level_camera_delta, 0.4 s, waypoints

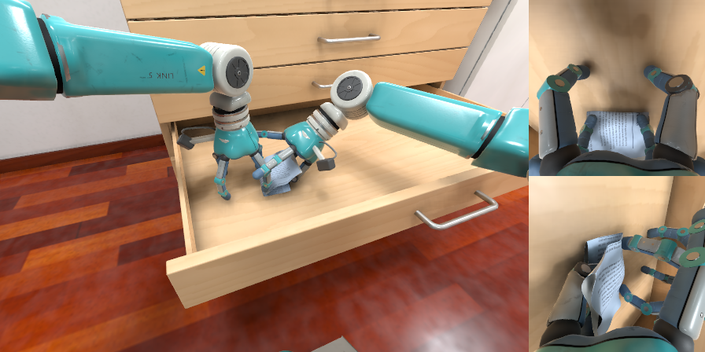R 13 306 379, -69 71 -14, -64 -50 59, 99, tips 0 -14 123, 98 0 107, 0 98 106, -15 0 123. L -43 309 365, 9 100 1, -83 7 55, 92, tips 0 53 123, 53 0 123, 0 -53 123, -53 0 123. Camera 607, 0 64 77, 100 0 0

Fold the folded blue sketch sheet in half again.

R509497502499500500501t500499500i501500500m500500500r499500500 L500501500500500500501t500500500i500500500m500499501r500500500
